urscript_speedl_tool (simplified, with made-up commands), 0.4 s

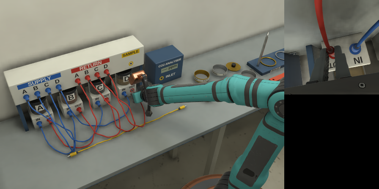R -23 1014 1130, -39 60 70, -88 -1 -48, 12. Camera 1056, 0 67 74, 100 -1 0

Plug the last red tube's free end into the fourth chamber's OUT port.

speedl(in_tool([-0.020, 0.000, 0.027, 0.01, 0.01, -0.02]), a=5)
rq_move(255)
